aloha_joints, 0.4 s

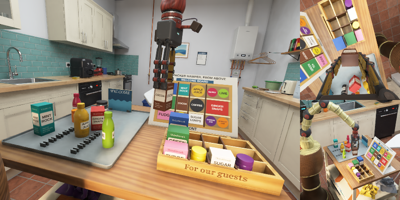R joints 32 16 27 92 1 45 -105, 516 -299 243, 0 1 -100, -95 31 0, 56. Torso joints 361. Base. Camera 39 -360 288, 95 22 -22, 24 -97 7
[0.559, 0.278, 0.468, 1.604, 0.017, 0.792, -1.827, 0.43, 0.361, 0.000, 0.000, 0.000]

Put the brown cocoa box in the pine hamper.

[0.704, 0.365, 0.428, 1.491, 0.004, 0.858, -2.213, 0.38, 0.361, 0.000, 0.000, 0.000]
